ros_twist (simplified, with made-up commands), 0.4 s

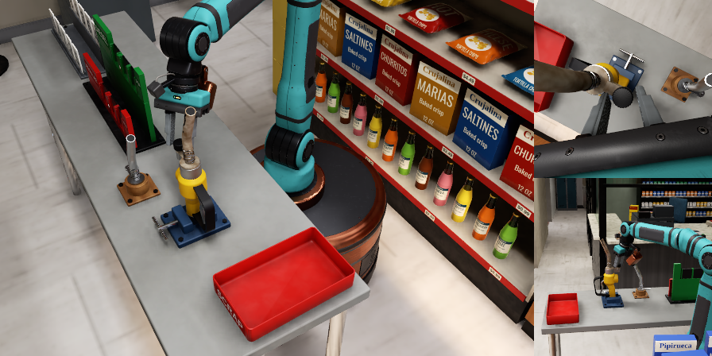R 418 411 1034, 18 29 -94, 85 -53 0, 38. Camera 415 1374 1789, -14 -72 -68, -98 20 -1

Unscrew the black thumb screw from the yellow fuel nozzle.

twist: {linear: {x: 0.000, y: 0.000, z: -0.001}, angular: {x: -0.01, y: 0.00, z: 0.05}}
gripper: {position: 0.000}
